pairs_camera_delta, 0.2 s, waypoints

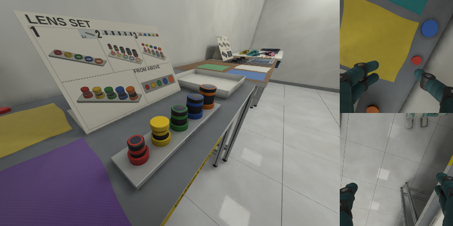R 382 -90 59, 0 84 53, -94 -18 29, 126, tips 0 -75 146, 12 74 147, -12 74 147. L -519 -115 267, 1 85 53, -93 -19 32, 59, tips 0 39 146, 12 -37 147, -12 -37 147. Base. Head 20 32. Camera 210, 0 -85 -53

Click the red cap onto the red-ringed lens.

R: position x=+0 y=+0 z=+0 | L: position x=-12 y=+5 z=+15 rotation rx=+0.0 ry=-7.6 rz=-4.8 grip=+1 thumb thumb_x=+0 thumb_y=+0 thumb_z=+0 index index_x=+0 index_y=+0 index_z=+0 middle middle_x=+0 middle_y=-1 middle_z=+0 | head pan=-0.1 tilt=+0.0
